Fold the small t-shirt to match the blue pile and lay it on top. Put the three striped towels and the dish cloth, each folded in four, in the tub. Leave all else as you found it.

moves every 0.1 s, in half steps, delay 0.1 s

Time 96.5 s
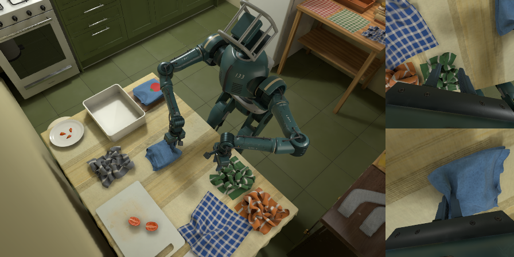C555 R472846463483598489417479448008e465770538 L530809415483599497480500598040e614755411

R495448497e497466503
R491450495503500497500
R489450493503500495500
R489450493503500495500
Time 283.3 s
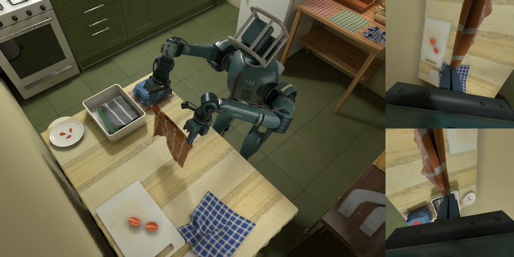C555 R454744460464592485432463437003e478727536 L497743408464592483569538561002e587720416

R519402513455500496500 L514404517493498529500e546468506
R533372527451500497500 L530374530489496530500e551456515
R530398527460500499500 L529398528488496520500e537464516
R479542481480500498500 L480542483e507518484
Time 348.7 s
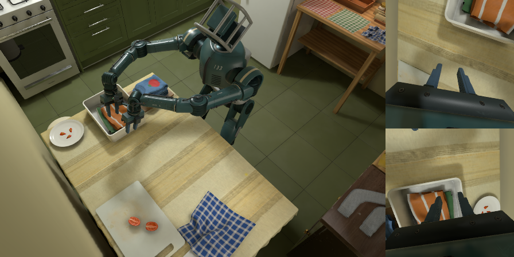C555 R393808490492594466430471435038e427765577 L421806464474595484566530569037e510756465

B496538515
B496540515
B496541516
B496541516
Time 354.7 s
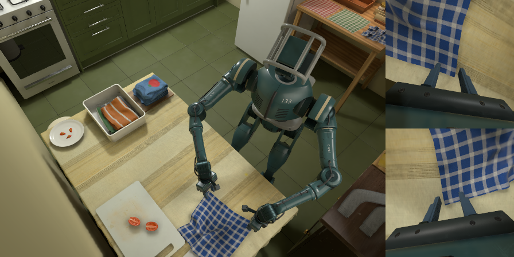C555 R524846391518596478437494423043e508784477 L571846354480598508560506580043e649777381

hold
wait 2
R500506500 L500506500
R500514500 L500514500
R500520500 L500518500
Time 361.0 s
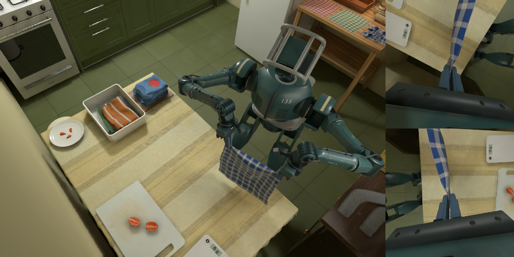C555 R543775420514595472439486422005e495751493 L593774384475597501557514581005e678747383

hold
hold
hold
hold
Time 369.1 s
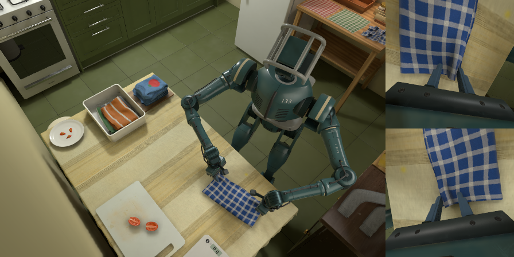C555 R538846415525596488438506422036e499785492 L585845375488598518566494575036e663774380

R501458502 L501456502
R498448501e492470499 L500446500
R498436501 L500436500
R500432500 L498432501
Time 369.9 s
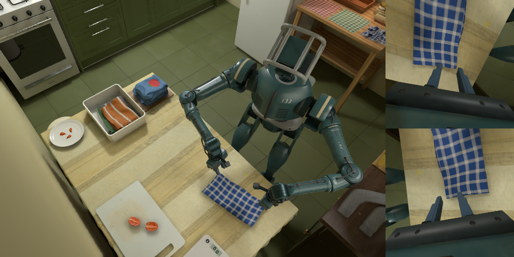C555 R538828415525596488438506422036e496777492 L586827375489598518566494575036e666768380

R500500500500502500520 L497500500500502500520
R501498502500508500500 L493498498497508500500
R501496502499516498500 L486494496496516501500
R500492503497526500500 L481490495494526499500
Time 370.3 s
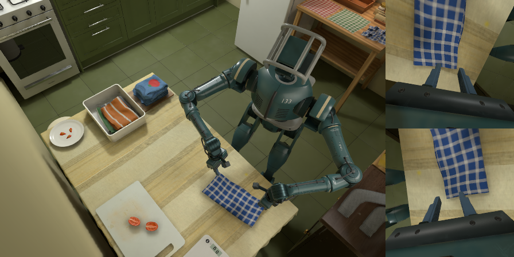C555 R538827415525596487436506424048e496777492 L585827375489598518568494573045e665767380

R500492503497532500500 L476490496493532498500
R500492503496534498500 L472490497493534498500
R500494503497534497500 L469492497493534498500e457488499
R500494503499534498500 L466492500492534499500e456488500
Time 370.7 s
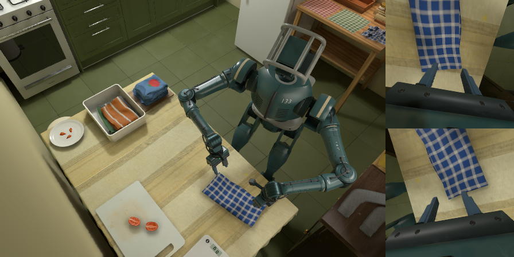C555 R538826416522595479421505439056e495777495 L580825375493599515582497557056e658767379

R500496503497534500500 L466494503492534499500e457492502
R501498502496534498500 L464498504492534499500e456496503
R500500503497534497500 L463498505493534498500e454496504
R498498501497534497500e497498505 L460496505493534498500e454494507
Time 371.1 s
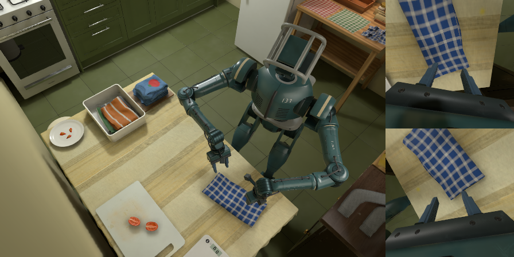C555 R538825416517595472408505461056e494777498 L573824375498599510594499535056e648765380

R500496500497534500500 L460496505492534499500
R501498502497534500500 L460500508492534499500
R501500502497534497500 L458502509492534499500
R498502501497534497500 L455500509492534499500
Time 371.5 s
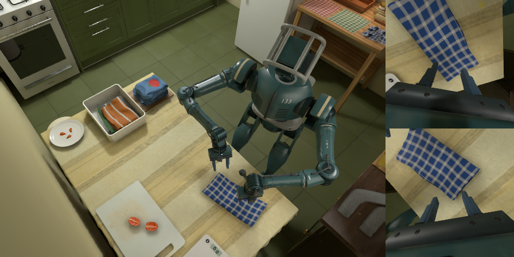C555 R539824417510594467401506485056e493777499 L564823377501600504600499510056e639764381

R500502500497534500500 L452500508493534498500
R500504500497534500500 L445502509493534498500
R502506499497534497500 L439504511492534499500
R502508499497534497500 L435506515492534499500
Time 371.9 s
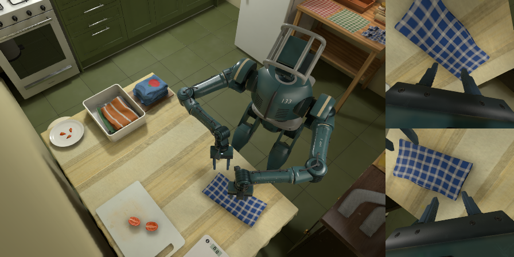C555 R538825417504593463400506507056e494778498 L555823378502600499599497488056e627764385

R502512499497534500500 L432508518492534499500
R501516502497534500500 L431512521492534499500e437500540
R501516502497534500500e507510489 L434514524492534499500e438500541
R500518500496536498500e508510488 L436514527492534499500
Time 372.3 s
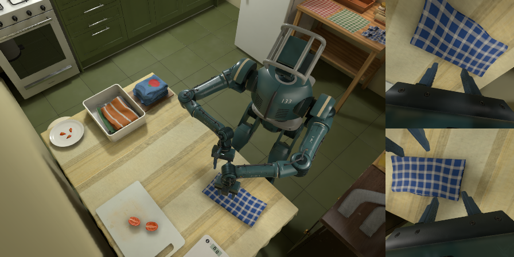C555 R539827417494592461406508534056e495781497 L540825383502600491592495461056e613764392

R499520498497536497500 L440516531493534498500
R500524500497532497500 L448520538494534499500
R500526500499528498500 L456524541493530501500
R500530500500518500500 L467536538496518501500
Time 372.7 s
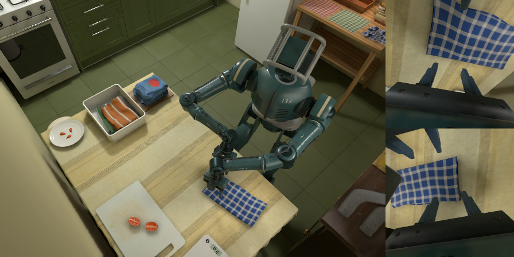C555 R539832417486591462418511556056e497784494 L527829390500599486579491439056e602766402

R500532500 L474544535
R499528498 L482540525
R500522500 L487528519
L493514511
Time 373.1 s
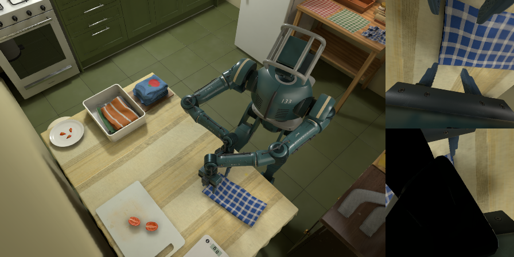C555 R538838417483591463423511563056e499788493 L521837397499599484574490433056e596771409

R500502500
hold
hold
R500506500 L500506500
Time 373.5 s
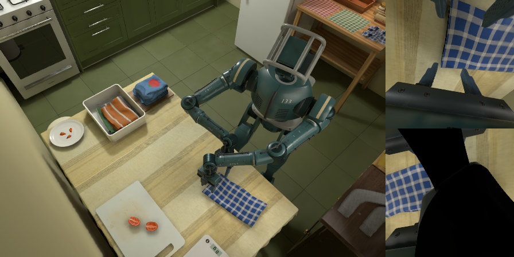C555 R539839417483591463423511563056e499788494 L521839398499599484574490434056e595772410

R502514499 L500514500
R502524499 L500524500
R502528499 L500526500
R502530499 L500530500
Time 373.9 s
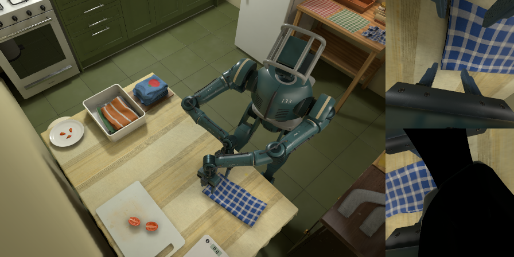C555 R539843416483591463423511563056e499790494 L521843398499599484574490434056e595774411

R502528499 L500528500
R502526499 L500524500
R502522499 L498522501
R502516499e502502499 L499516498
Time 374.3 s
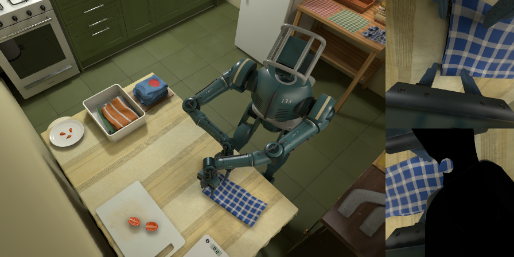C555 R539849416483591463423511563056e500793494 L521848398499599484574490434056e595777413

R502510499e500500500 L500512500
hold
hold
R500502500
hold
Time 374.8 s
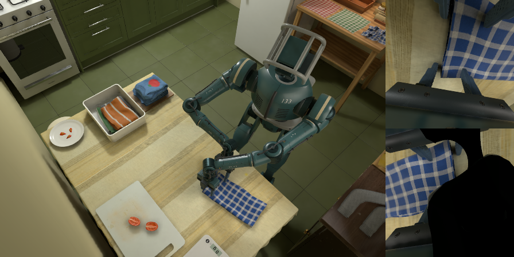C555 R539850416483591463423511563056e501793494 L520850398499599484574490434055e594779414

R500502500500500500494 L502506499499500498494
R503502497 L503506497
R506502495500500500494 L508506494
R508502494500500500494 L512506490499500498494
R508502494500500500494 L514506488
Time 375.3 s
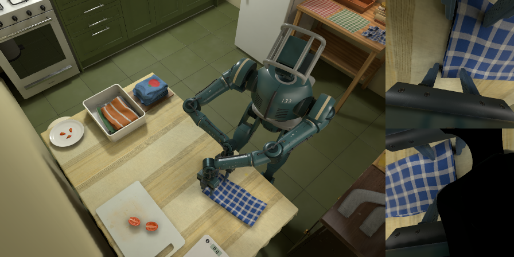C555 R540850415483591463423511563046e501793493 L520850398498599484574490433050e594779414

R506502492500500500494 L512506490499500498494
R505502493500500500494 L512506490
R505502496500500500494 L509506492500500497494
R502502499500500500494
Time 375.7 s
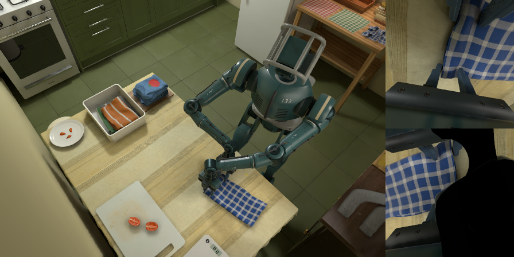C555 R541851414483591463423511562034e502794492 L522850397498599484574491433039e596779411

R500502500500500500494 L503504497499500498494
R498504501500500500494
R498504501500500500494 L500504500500500500494
R498504501503500500494
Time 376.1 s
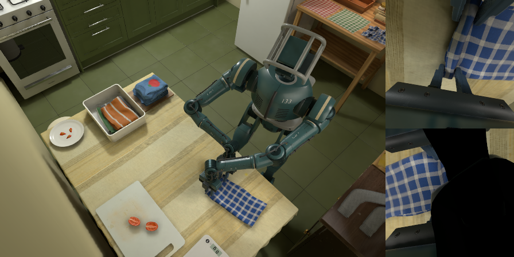C555 R542850414483591462423512562023e502794492 L523850396499599483574490434027e596779411

R497504500503502500494 L497504503501500502494
R496504501501502502494
R497504503500500500495 L497506503500500500494
R497504503500500500496
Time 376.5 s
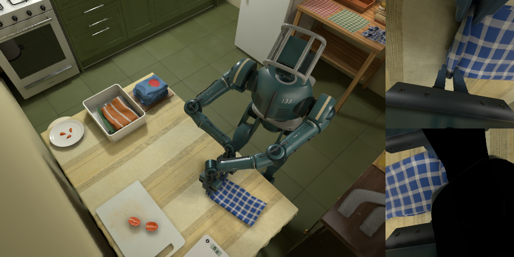C555 R542850414483591462423512563012e503794491 L523850396499599483574489434017e596779411

L498506504501500502496
R497504503503500500497
L497506503503500500497
R497506503501500502497
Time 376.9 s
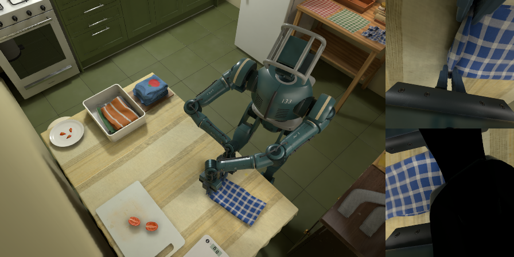C555 R542850414483591462423512562009e502794492 L523850396499598483574489434010e596779411

L498506504501502502497
hold
hold
hold
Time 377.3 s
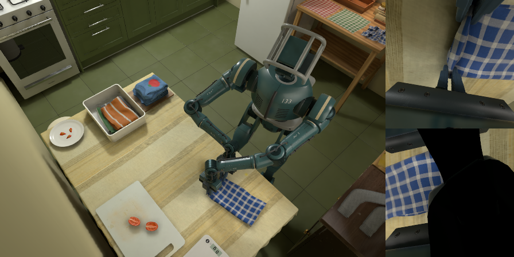C555 R542850414483591462423512562009e502794492 L523850396499599483574489433009e596779411

R497482503 L497484503e502482493
R497458503 L497458503
R500432500503502500500e491464486 L500432500501500502497
R504418499504502502500e494454477 L505418496503500503500
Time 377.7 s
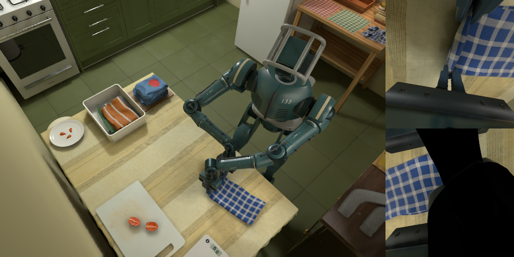C555 R541846414483591462423511563009e502792491 L523846396499599483574489433008e597775409

R506410495505504503500 L508410494504502505500
R508412494505504503500 L511410491505502503500
R508412494505502503500 L509410490505500503500
R508412494505500503500 L510410487505498503500
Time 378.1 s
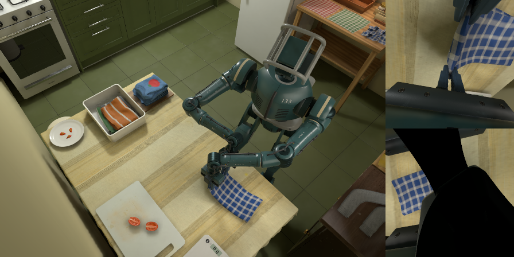C555 R542828413481592465424508565009e501783486 L524828395496599486573493432008e601766403

R505414491505496503500 L511414485505494503500
R504412489505492503500 L512412483505490503500e517452489
R504414489508490504500 L512414480505488503500
R504416489508490504500e509428477 L512414480507488505500
